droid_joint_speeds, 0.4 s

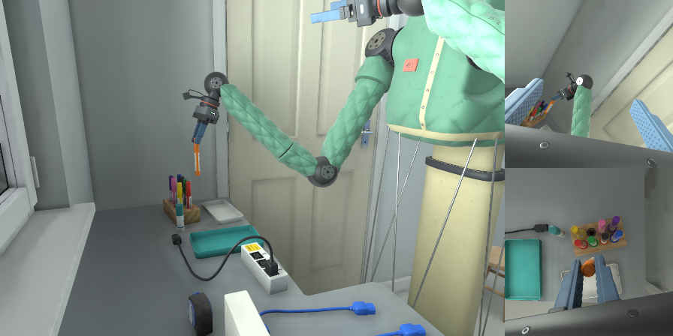R joints 31 -8 17 107 -7 -112 155, 827 -323 287, 40 5 -92, 13 -99 0, 16. L joints 49 51 -31 144 61 -43 -132, 580 77 659, 52 -85 -7, -78 -51 36, 110. Torso joints 836. Camera 1083 837 503, -36 -89 -26, -93 38 0

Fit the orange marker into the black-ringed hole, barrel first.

[0.25, 0.00, 0.02, -0.40, -0.07, 0.17, 0.03, 0.92, 0.01, 0.00, 0.00, 0.00, 0.00, -0.01, 0.01, 0.00, -0.003]
